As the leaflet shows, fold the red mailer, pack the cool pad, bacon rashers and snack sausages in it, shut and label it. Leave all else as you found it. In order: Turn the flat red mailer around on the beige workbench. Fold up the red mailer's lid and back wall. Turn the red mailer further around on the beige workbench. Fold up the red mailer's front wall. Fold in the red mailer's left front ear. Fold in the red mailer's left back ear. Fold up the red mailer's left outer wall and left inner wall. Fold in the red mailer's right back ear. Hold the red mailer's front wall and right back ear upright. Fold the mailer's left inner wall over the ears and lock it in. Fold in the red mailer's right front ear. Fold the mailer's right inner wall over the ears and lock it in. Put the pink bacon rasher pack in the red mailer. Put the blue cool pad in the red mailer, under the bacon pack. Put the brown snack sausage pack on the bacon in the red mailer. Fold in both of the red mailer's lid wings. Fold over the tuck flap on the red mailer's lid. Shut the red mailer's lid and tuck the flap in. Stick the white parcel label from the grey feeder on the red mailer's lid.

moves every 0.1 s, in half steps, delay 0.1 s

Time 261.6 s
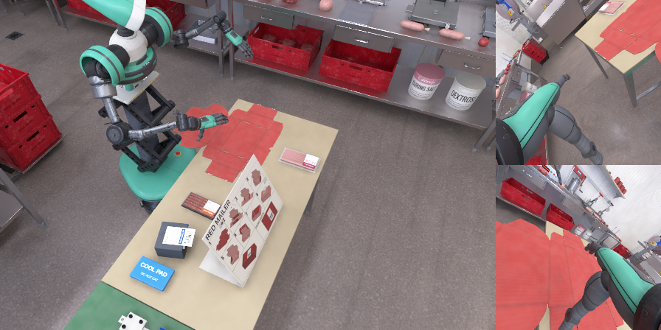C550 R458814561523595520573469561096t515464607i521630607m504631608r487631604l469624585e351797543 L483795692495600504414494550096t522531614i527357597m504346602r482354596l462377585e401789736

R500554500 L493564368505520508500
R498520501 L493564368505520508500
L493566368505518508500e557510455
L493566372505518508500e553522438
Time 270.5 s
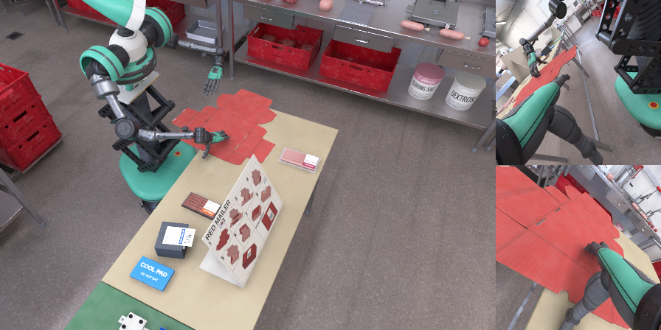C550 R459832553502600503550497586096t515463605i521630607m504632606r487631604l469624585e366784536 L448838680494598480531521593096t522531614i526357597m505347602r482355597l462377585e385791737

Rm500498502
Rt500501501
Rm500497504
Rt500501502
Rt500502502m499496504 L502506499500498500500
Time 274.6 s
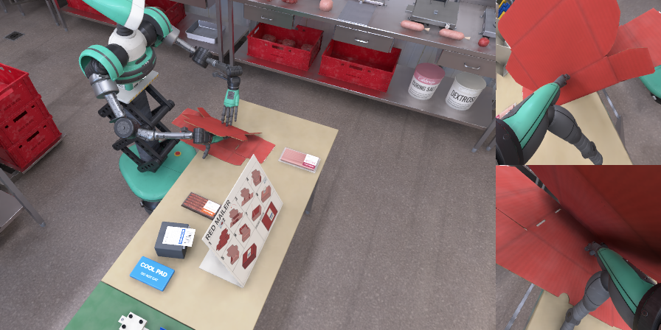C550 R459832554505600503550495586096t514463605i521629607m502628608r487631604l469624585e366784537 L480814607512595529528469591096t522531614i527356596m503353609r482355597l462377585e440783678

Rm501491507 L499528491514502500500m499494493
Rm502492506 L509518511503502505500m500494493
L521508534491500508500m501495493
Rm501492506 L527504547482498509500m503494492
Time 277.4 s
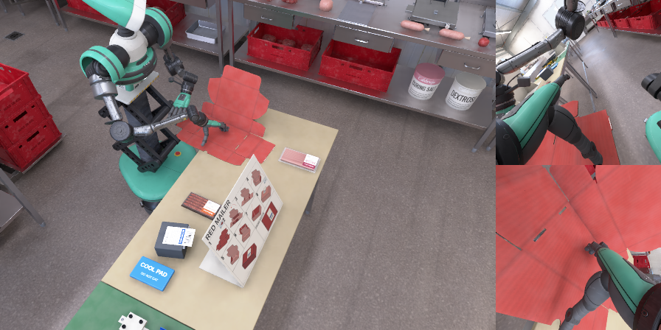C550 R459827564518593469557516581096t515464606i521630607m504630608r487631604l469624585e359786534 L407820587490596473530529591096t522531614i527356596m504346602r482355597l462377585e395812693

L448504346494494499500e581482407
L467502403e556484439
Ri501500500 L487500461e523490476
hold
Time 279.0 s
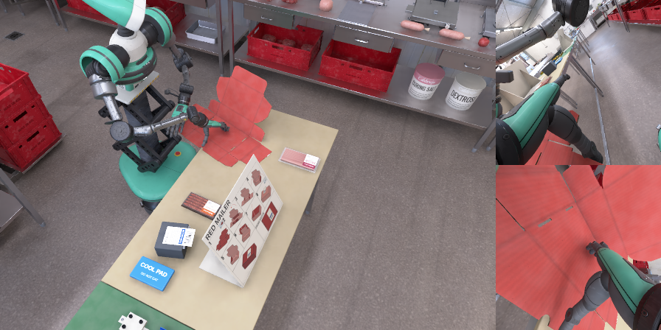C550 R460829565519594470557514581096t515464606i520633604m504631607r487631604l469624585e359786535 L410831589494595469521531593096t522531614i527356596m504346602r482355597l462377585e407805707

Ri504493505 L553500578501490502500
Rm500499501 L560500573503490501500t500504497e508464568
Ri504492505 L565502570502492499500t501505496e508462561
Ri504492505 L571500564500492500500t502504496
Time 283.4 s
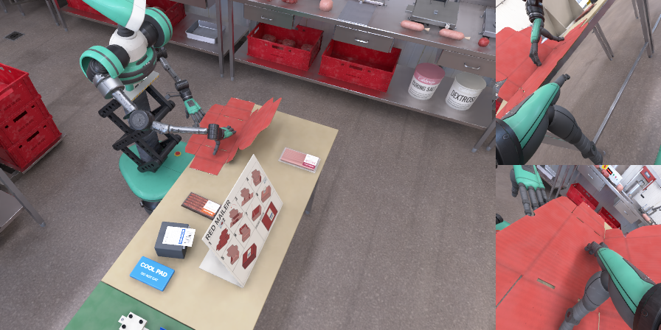C550 R469831560499600503537498593096t515463606i521630607m504630608r487631604l469624585e382778544 L426851619511598482448521583096t522531614i527356596m504346602r482355597l462377585e366802721

R499506498
R498520501
R498526501
R498530501
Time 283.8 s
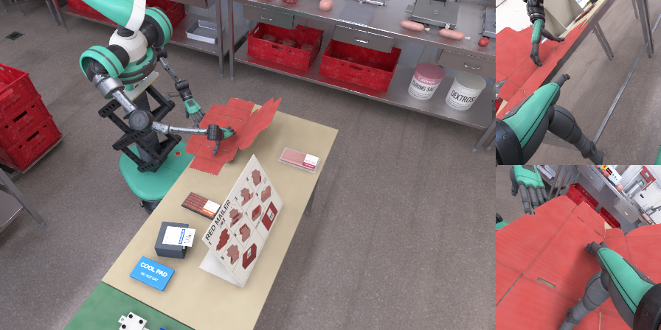C550 R469832560500600503537497593096t515463605i521630607m504631607r487631604l469624585e382778545 L426851619511598482448521583096t522531614i527356596m504346602r482355597l462377585e366802721

Rm500500501
Rt500501502
R497528499t500502502m500499502 L503500498
Rt500502503m500498503
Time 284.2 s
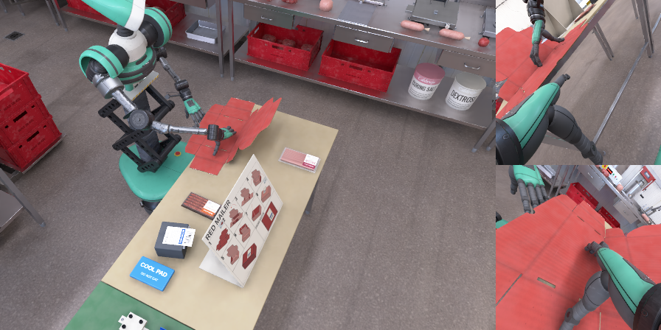C550 R469832560500600502537498593096t516462605i521630607m504632606r487631604l469624585e382778545 L425851619511598482448521583096t522531614i527356596m504346602r482355597l462377585e366802721

Rt499502503
R497530499m500497504 Le511500507
Rt499503503 Le540496522
Rt499503503m499497504 Le566490534
Rm499496504 Le579484536
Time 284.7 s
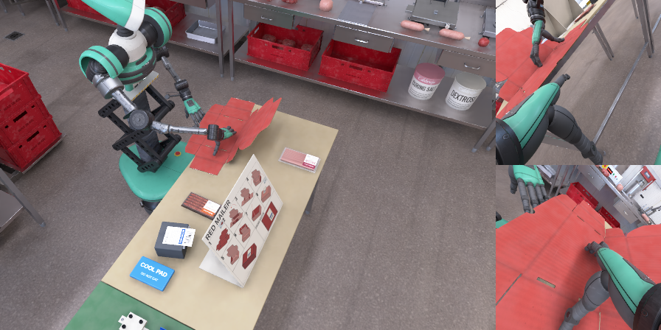C550 R469832559501600502537498593096t516463605i521630607m505632607r487631604l469624585e382778545 L425851619511598482448521583096t522531614i527356596m504346602r482355597l462377585e373801725

Rt498503504m499496505 Le578482531
R496532500t498504504 Le579480524
Rm499495505 Le578478519
Rt498504504 L506500499e578476515
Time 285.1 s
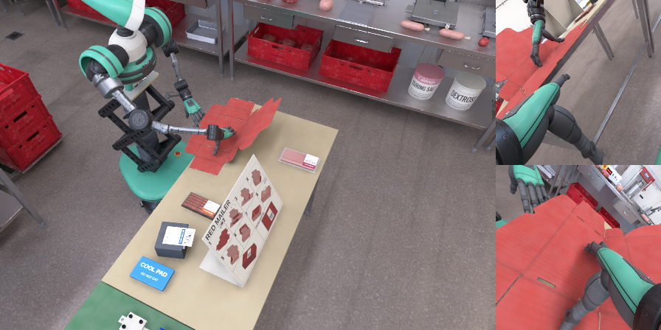C550 R469832559501600503537497593096t515463605i521630607m504632607r487631604l469624585e382778545 L425851619511598482448521583096t522531614i527356596m504346602r482355597l462377585e389797730

Le575476510
Le573474506
Rm499494505 Le569474501
Rt498505505 Le564472497
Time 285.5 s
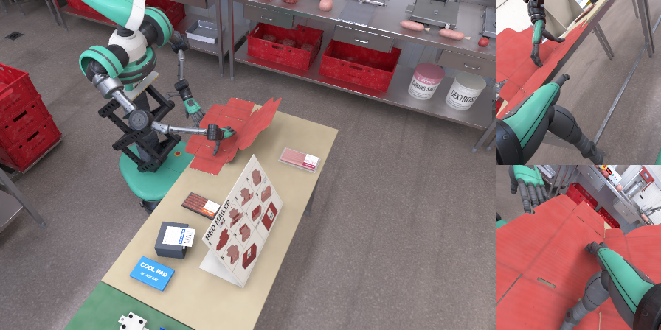C550 R469832560501600503537497593096t515463605i521630607m504632608r487631604l469624585e382778545 L425851619511598482448521583096t522531614i527356596m504346602r482355597l462377585e404792732

Le562472494
Rm499493505 L503500498500500500500e558472492
R497532499 L504502500e556472488
Le554472488
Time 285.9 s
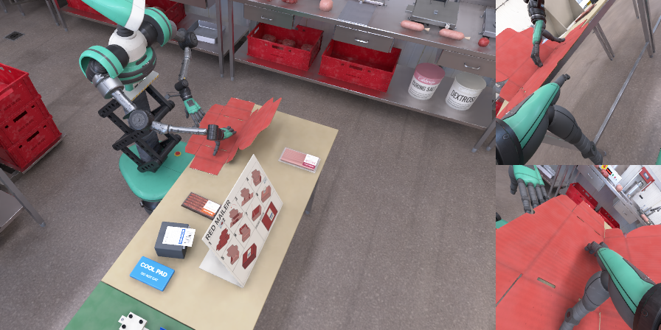C550 R469832560501600503537497593096t515463605i521630607m504632608r487631604l469624585e382778545 L425851619512598482448522582096t522531614i527356596m504346602r482355597l462377585e416787730

L505502497501500502500e551472484
Rm499492505 Le548472482
L503500498e547470480
Rt497505505m498492505 Le547470480
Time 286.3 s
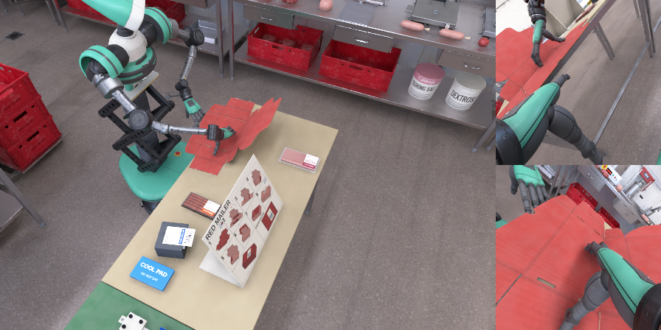C550 R469832560501600503537497593096t516463605i521630607m504632608r487631604l469624585e382778545 L425851619512598482447521582096t522531614i527356596m504346602r482355597l462377585e426781727

L503500498e544470477
Rm498491505 L495488489501490502500e533490470
L477466472501472502500e514524454
L467442455504454502500e502556428
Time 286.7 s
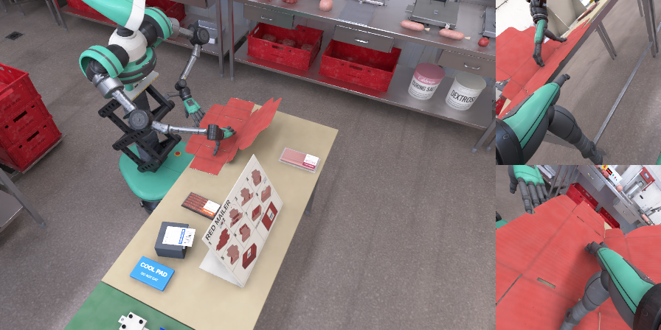C550 R469832560501600503537497593096t515463605i521630607m504631607r487631604l469624585e382778545 L423848617513598483440521577096t522531614i527356596m504346602r482355597l462377585e432779721

L474420440510442508500e500568394
L493410443515450517500
Rm499490505 L518406458518472522500r500496496
L541410472520490525500m501498497r501494492e537478446
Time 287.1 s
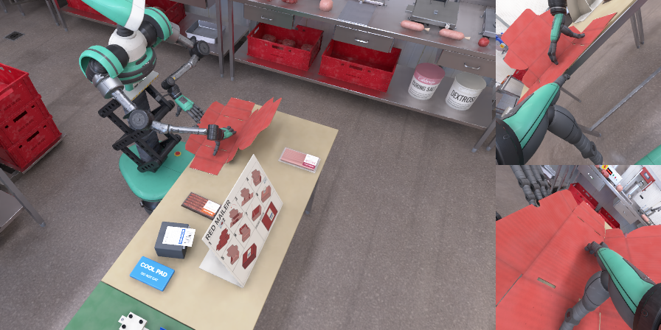C550 R469832560501600503537497593096t515463605i521630607m503632607r487631604l469624585e382778545 L421831608506600495417508555096t522531614i527356596m504348604r482357600l462377585e434788703

L553420476520498528500m502495493r502492490e544462458
Rt497506504m500490506 L561432473520500528500r503495493e539462461
L569446471518502529500m502494491
Rm502489506 L569462471516502525500m501494491r501495493
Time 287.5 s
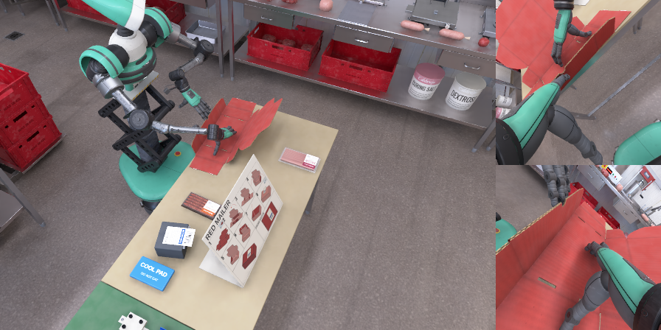C550 R469832560501600503537497593096t514463605i521630607m502632607r487631604l469624585e382778545 L430818605486599510417483554096t522531614i527356596m505348603r484355598l462377585e441782695

Rt498506505 L566480473514502522500m500492489r499495493
R496532498m503489507 L558494476512502519500m499493492r496495493
L550506478507500515500m497497498r496496494
Rm503488507 L537512484504500510500m496502504r498500500
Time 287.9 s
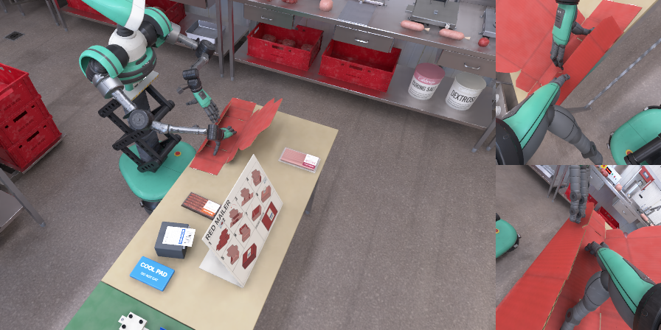C550 R469832560501600503538497593096t514463605i521630607m502632607r487631604l469624585e382778545 L440816601473594519421467552096t522531614i527356596m505347601r481350591l462377585e444779689

Rm503488507 L529514489503500505500m495505507r501503504
Rm504488507 L520516494m495503504
R496534498 L515518498m495497498r501503504
R496536498t500506505m505487507 Lm495490489r500502503
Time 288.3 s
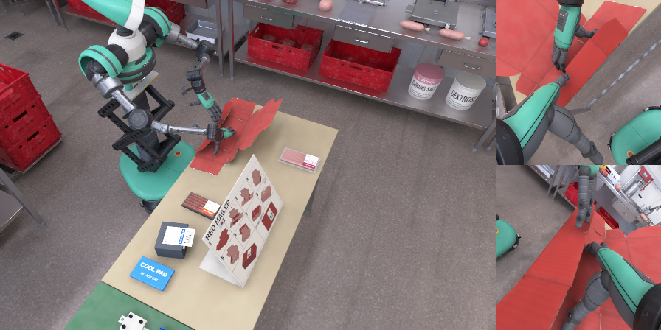C550 R469832560501600503538497592096t514463605i521630607m502631608r487631604l469624585e382778545 L442815600474595518421469553096t522531614i527356596m504354610r482353595l462377585e444778688

Lm495488486r500502502
Lm496490488
R496536498500496504500m506487507 L508506502m497494492r500499498
Rt501506506 L495490508504500507500r500496494
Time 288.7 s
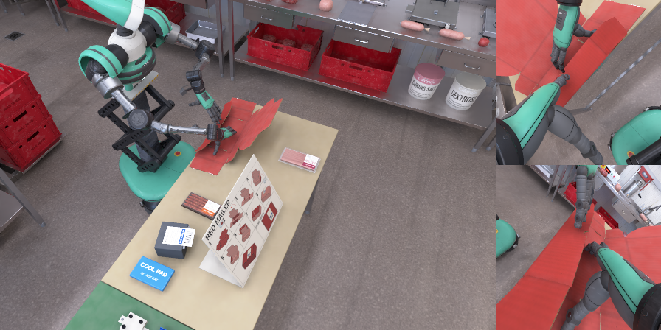C550 R469832560502600503538497592096t514463605i521630607m502631608r487631604l469624585e382778545 L441816600474595518421468553096t522531614i527356596m504351607r483357601l462377585e444779688

Rm506486507 L482482516502504503500m497494492
L471482521499510503500m498492489
L468490527499514503500m500491489
R492534498 L469496534502518503500m502493492
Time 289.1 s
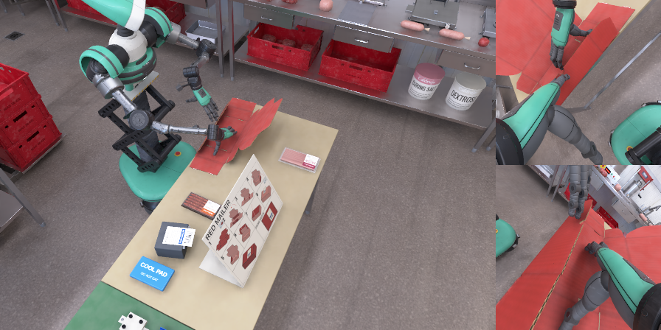C550 R470832560502600503538497592096t516462605i521630607m505631608r487631604l469624585e382778545 L435812605475595520425468558096t522531614i527356596m502343597r483355598l462377585e444778692

Rt498507506 L473504543503518505500m505499500r499497496e498494542
Rt497507506m503486507 L476514553505520508500m506506507
L482526566508520509500m504509511
L491536579508520509500m500506507
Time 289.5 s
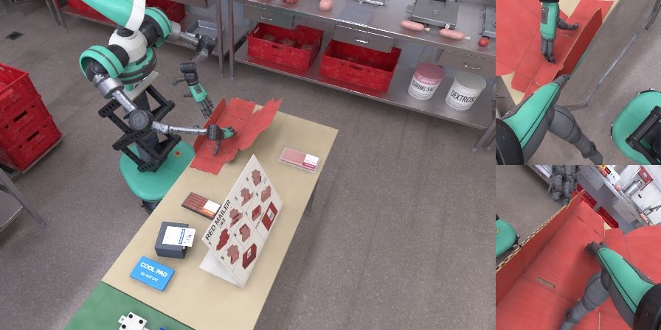C550 R470832560501600503538497592096t516462605i521630607m505631608r487631604l469624585e382778545 L430814616475593526435463566096t522531614i527356596m508346601r482354597l462377585e442777702

L513530596508522509500m497502502
Rt496507506 L543506610511524510500m496499499
Rm503485507 L562490610510526508500
L563492600509524506500
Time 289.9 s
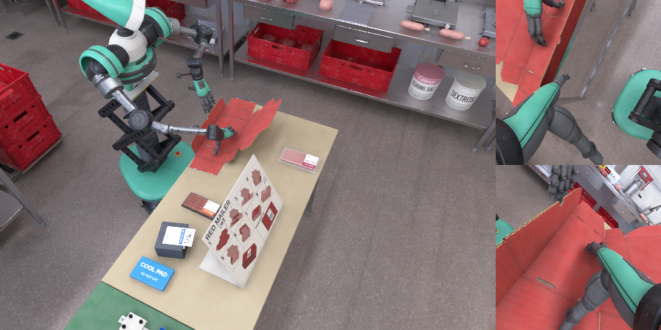C550 R470832560501600503538497592096t516463605i521630607m504631608r487631604l469624585e382778545 L436817638475590537449456574096t522531614i527356596m505347603r482354597l462377585e437769723

L547498572505516504500m500499499
R492534498 L526500533
Rt496507506
Rm503485507
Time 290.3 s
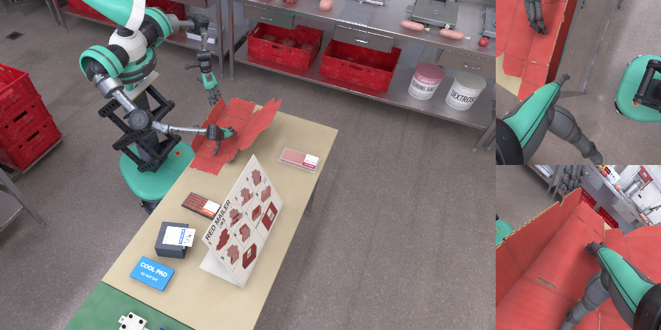C550 R470832560501600503538497592096t515463605i521630607m504631608r487631604l469624585e382778545 L441816648476589540455454576096t522531614i527356596m504346602r482354597l462377585e434763731

hold
hold
hold
Rt496508506 L507504496r500499498
Rm502484507
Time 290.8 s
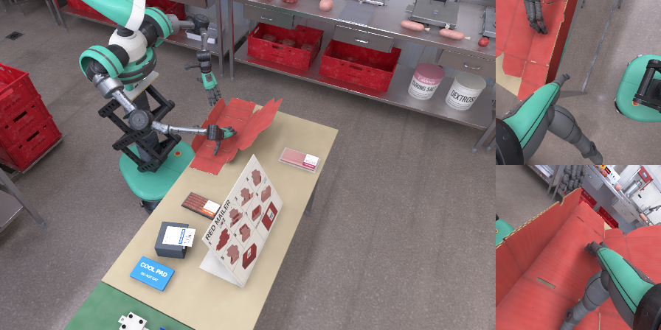C550 R470832560501600503538497592096t515463605i521630607m504631608r487631604l469624585e382778545 L442816648476588540455453576096t522531614i527356596m504346602r482354597l462377585e434763731

hold
Rt496508506 Lr500497496
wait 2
L495516496504502502500r500498497
L487532494507504503500
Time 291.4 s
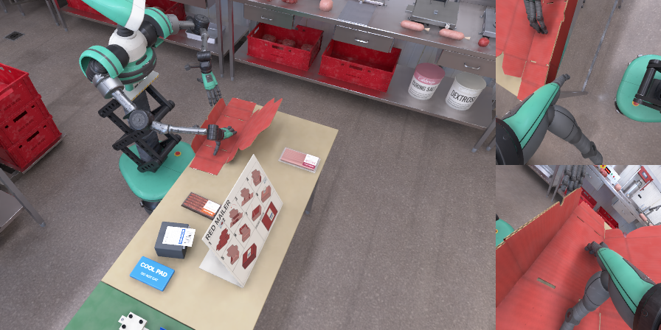C550 R470832560501600503538497592096t515463605i521630607m504631608r487631604l469624585e382778545 L442817648476588540455453576096t522531614i527356596m504346602r482354597l462377585e434763731

L513520499505506504500
L555492505503506501500
Rm503484508 L587472495497508499500e515484490
L594468477493512497500e523490473
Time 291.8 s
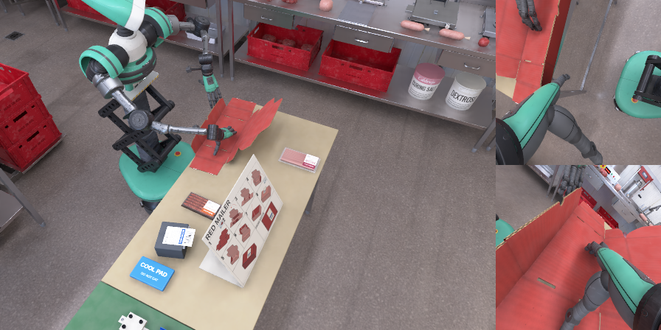C550 R470832560501600503538497592096t515463605i521630607m504631608r487631604l469624585e382778545 L447818648477587544459450576096t522531614i527356596m505346602r482355598l462377585e436763729

L578476466491516496500r499495493
Rm503483508 L556486465489518493500r498495493
L538498467486518492500m499499498r499495493
Rm503483508 L529502468485518495500m498497496r500498498
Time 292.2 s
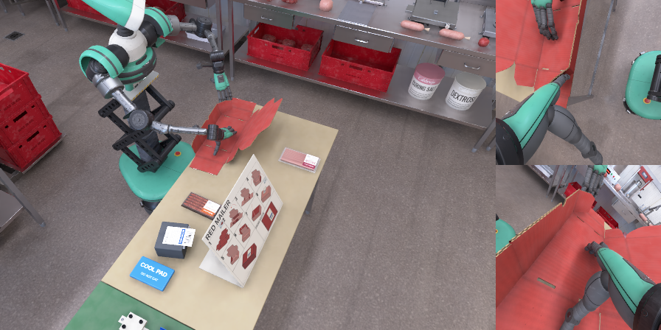C550 R470832560501600503538497592096t515463605i521630607m504631608r487631604l469624585e382778545 L461814642484590540467457584096t522531614i527357597m505348604r482353595l462377585e439764724

Rt497508507 L523504462489520497500i500498498m498496495r500500499
L520502457494524499500i501495495m500499498r500502502
L516506450497528499500i502494493m501501501r500503504
L511512450500532500500i504494492
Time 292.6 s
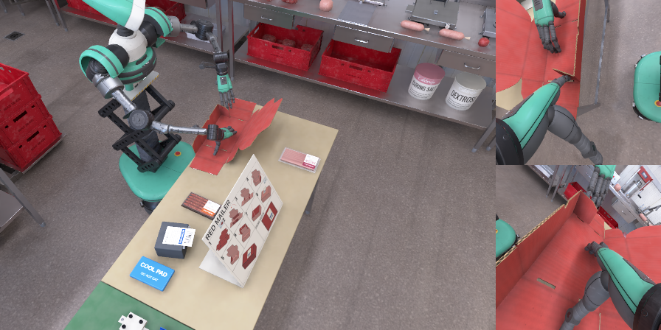C550 R470832560501600503538497592096t515463605i521630607m504631608r487631604l469624585e382778545 L465814635492593537479462590096t522531614i525357597m503345600r482353595l462377585e442766718

L506514456500532500500i505496494m501501502
L500512467500530500500i505498497
L499508479500520500500i503503504
Rt496509507 L498506489i500507509
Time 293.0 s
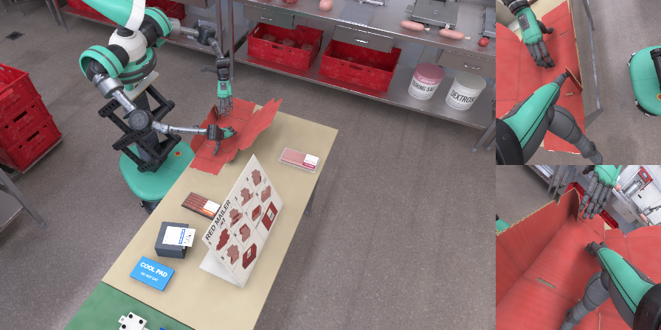C550 R470832560501600503538497592096t515463605i521630607m504631608r487631604l469624585e382778545 L466816627500593537499463593096t522531614i530352591m505347602r482355597l462377585e444769710

L501504497500502500500i497509511
Rm503482508 L503502501500498500500i494511511
Rt496509507 L507496519500484500500i493508507
L509490544500466500500i494501501
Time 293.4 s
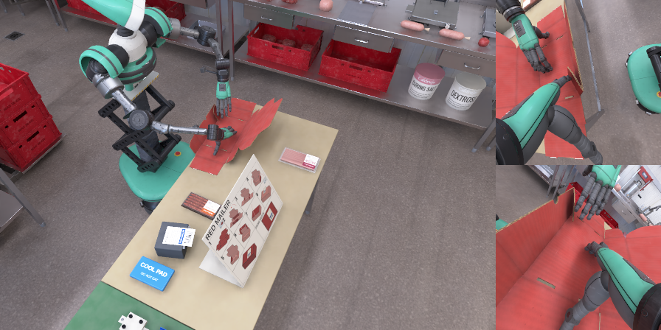C550 R470832560501600503538497592096t515463605i521630607m504631608r487631604l469624585e382778545 L466816627500593537499463593096t522531614i525363604m505347602r482355598l462377585e444768712

L501494558496460500500i498492492
L491504557490466499500i503488487
L483516548486474497500i505493493
Rt496509507 L485522540485478495500i505499498
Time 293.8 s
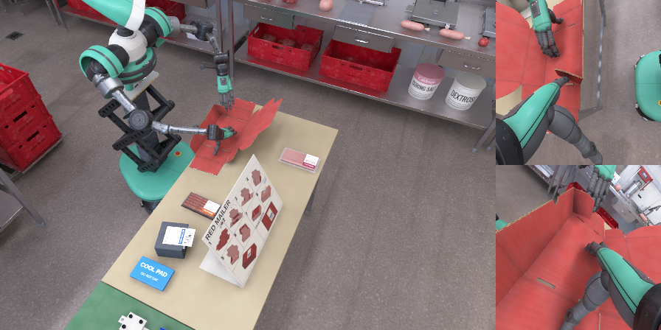C550 R470832560501600503538497592096t515463605i521630607m504631608r487631604l469624585e382778545 L464816638492595531476468592096t522531614i523356596m505347602r482355598l462377585e437764727

L551514551487492499500i503502502
L633502570492508498500
Rt496509507 L632496559496512500500
L566500527
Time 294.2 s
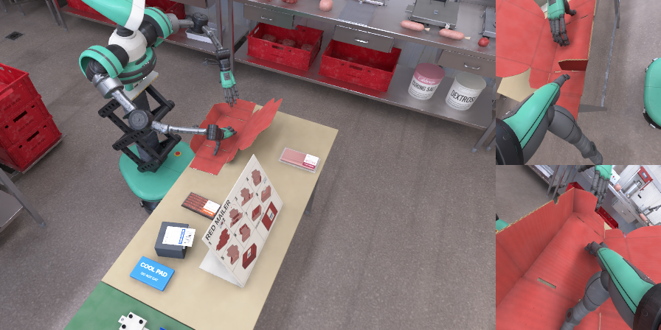C550 R470832560501600503538497592096t514463605i521630607m504631608r487631604l469624585e382778545 L479818650494597523473476593096t522531614i527356596m505347602r482355598l462377585e434761732

hold
hold
hold
R493532497
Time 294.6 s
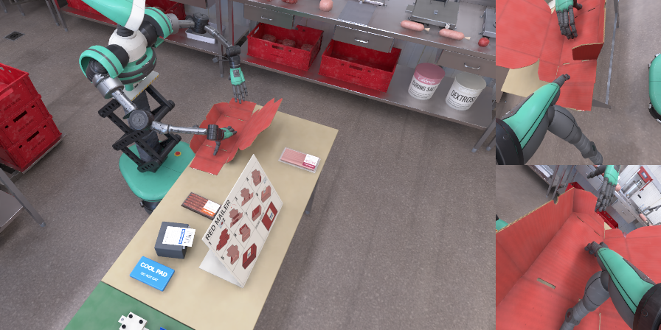C550 R470832560501600503538497592096t515463605i521630607m504630608r487631604l469624585e382778545 L482817652494597523474476594096t522531614i527356596m505347602r482355598l462377585e434761732

hold
Le496514498
Le491532494
Le487546491
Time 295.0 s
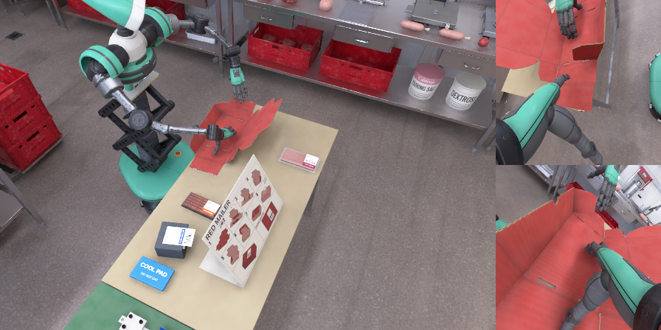C550 R470832560501600503538497592096t515463605i521630607m504630608r487631604l469624585e382778545 L482817652494597523474476594096t522531614i527356596m505347602r482355598l462377585e433764732

Le485550488
Le484554482
Rt497510507 L502502496e482556478
Le480558472
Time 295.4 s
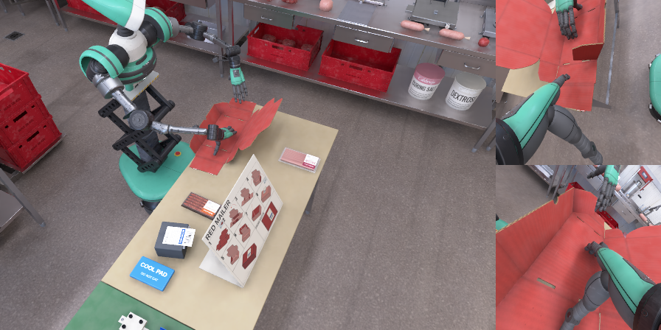C550 R470832560501600503538497592096t515463605i521630607m504630608r487631604l469624585e382778545 L482817652494597523474477594096t522531614i527356596m505347602r482355598l462377585e430774728

Rt497510508 Le480562468
L503504498e483550468
Le491528482
hold
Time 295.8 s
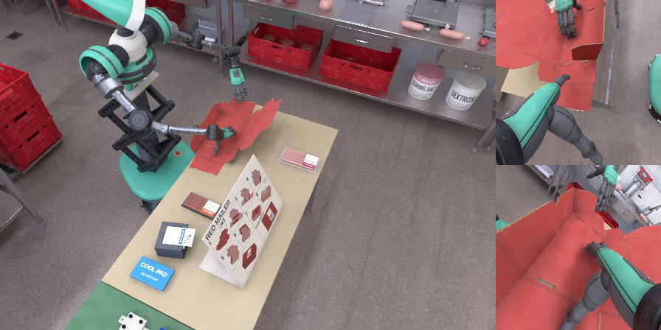C550 R470832560501600503538497592096t515463605i521630607m504630608r487631604l469624585e382778545 L482818652494597523474477594096t522531614i527356596m505347602r482355598l462377585e426784723

hold
hold
L572502502500492500500
Rm502483508 L639504500500484500500
L659518467
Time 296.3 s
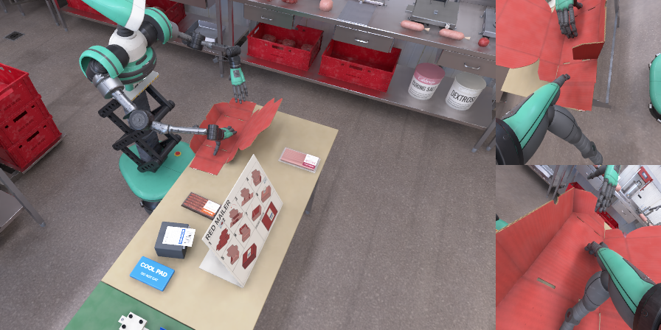C550 R469832560502600503538497592096t514463605i521630607m504630608r487631604l469624585e382778545 L491817652493597523471476593096t522531614i527356596m505347602r482355598l462377585e432783716

R493534497 L626536423503496501500
Rm502483507 L563540371508500502500
L506532352513500501500
Rm502484507 L478516412510502501500
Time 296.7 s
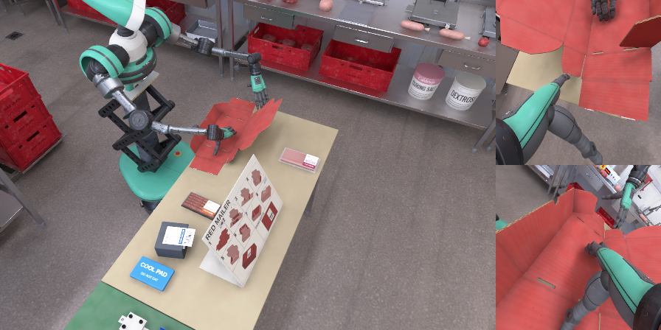C550 R470832560502600503538496592096t515463605i521630607m504627609r487631604l469624585e381778545 L511823636489596526467472590096t522531614i520360601m505347602r482355598l462377585e443779690

Rm502491506 L467500485504506500500i514492491
R495536503m500499505 L461478529504506500500i514489487
R495534503m500501505 L449462525506504501500i514489486
Rm500503504 L427460501508494505500i514493490
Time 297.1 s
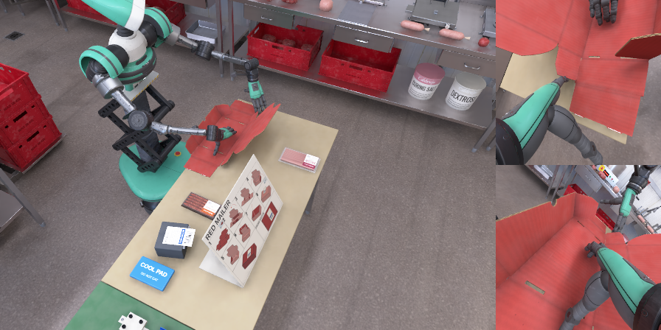C550 R469831559502600505538495592096t515463606i521630607m505618611r487631604l469624585e381778544 L504821634489595530466468588096t522531614i524356595m505347602r482355598l462377585e441782696

Rm500505503 L409466479511484507500i514499497
Rm500507502 L414472457514484508500i509505506
R498534504m500509501 L431476439515486509500i501505507
Rm500509500 L447484422513478509500i490504507
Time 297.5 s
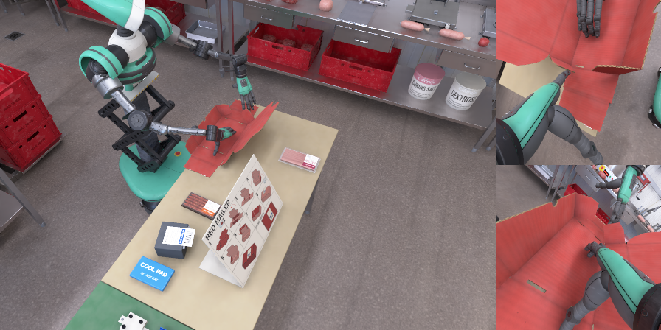C550 R469831559502600504538495592096t514465607i521630607m504623611r487631604l469624585e381778544 L487813629484592535458461582096t522531614i537354592m505347602r482355598l462377585e440784695

Rt499508505m500506499 L453498414510470508500i486505507
Rt499508506 L462512417506468506500i486506507
L472522425502470503500i487505504
L485524439500474500500i493500500
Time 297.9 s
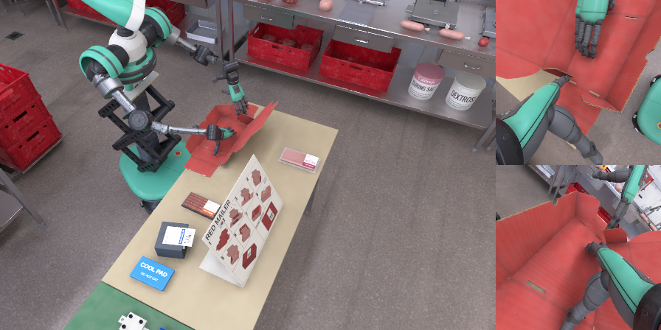C550 R469832559501600503538497593096t514463605i521630607m504633608r487631604l469624585e381778545 L477813613472589536444454569096t522531614i521361602m505347602r482355598l462377585e439785682

R497528502m500497502 L495520451500480500500i503496496
R497530502t499509507 L503514470i509495495m501499499
Rm500496502 L505510485i509496496
Rm500495502 L505506497498500501500i506495494m502498498
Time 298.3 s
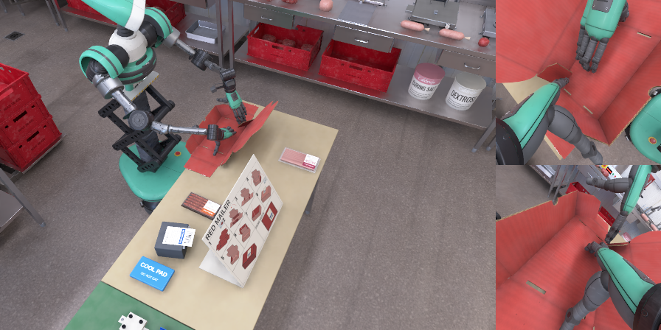C550 R469832559501600502537498593096t515463605i521630607m504634607r487631604l469624585e382778545 L475816605468589532436455562096t522531614i523359600m504347602r482355598l462377585e438785676

Rm500494503 L505500504498502501500m502498498
L510488534500512500500m502498498
R497530499m500493504 L519478568500522500500m501499499
Rm500492505 L533480595497532499500m500497496
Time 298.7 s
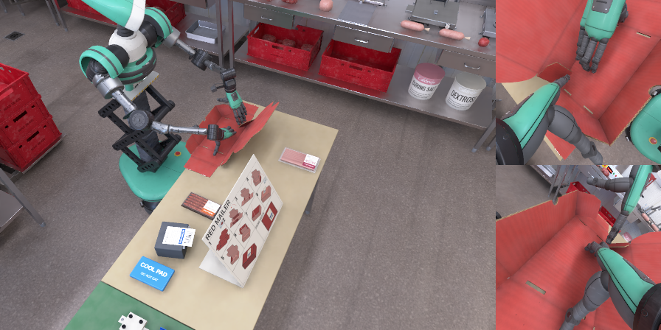C550 R469832559500600502537498593096t515463605i521630607m504634606r487631604l469624585e382778545 L476814609470589533439455566096t522531614i527356596m506345600r482355598l462377585e439786682

L549492601493536497500m498497496
R496530500m500491506 L566514593489534493500m498499499
Rm500490506 L565530582486530492500m499501501
L519536575483518492500m500502503
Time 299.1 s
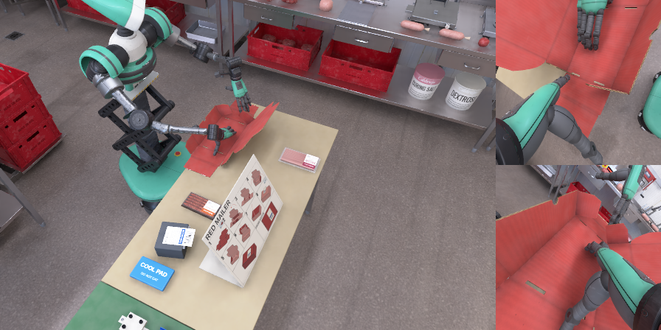C550 R469832559501600502537498593096t515463605i521630607m504634606r487631604l469624585e382778545 L487814629482592534456462581096t522531614i527356596m504343598r482355598l462377585e438785698

Ri500499501m500489507 L466532573480506491500m500503503
R496532500 L432530573479500489500e423510633
Rm500488507 L425528573479498489500e416486637
Rm500487507 L425530573480498491500e409470630
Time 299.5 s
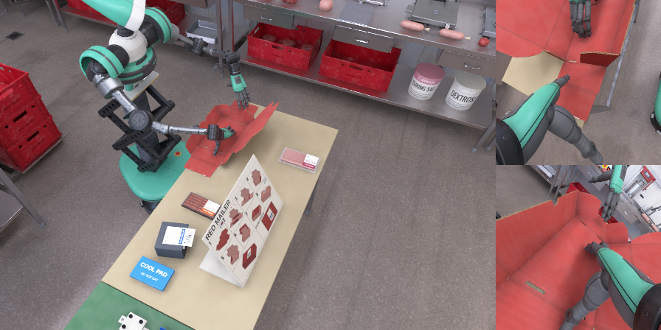C550 R469832560501600502537498593096t515463605i521630607m504633607r487631604l469624585e382778545 L480820644491597521458477588096t522531614i527356596m504346602r482355598l462377585e424786723

L427530565483492492500e405464612
Rm500487507 L426532551486480492500e403468589
Rm500486507 L426532540487472494500e387494557
Rt499510508 L425532538488468496500e357530524
